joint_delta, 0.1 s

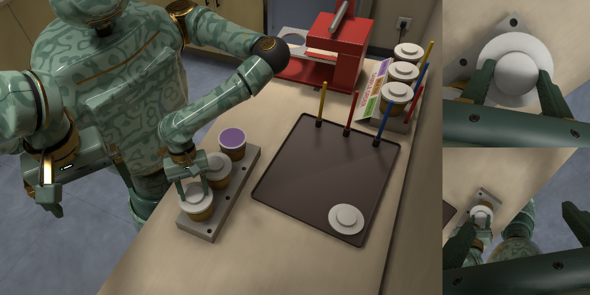R joints 148 52 -107 102 -106 137 -158, 394 -278 470, -1 0 -100, -39 -92 0, 110. L joints 100 5 -107 119 -137 84 61, 341 -59 142, 24 -17 -96, -57 -82 0, 54. Torso joints 337. Base. Camera 794 -328 936, -49 42 -77, 74 66 -11

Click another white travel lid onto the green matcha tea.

L513505516505517507491495 B500500500
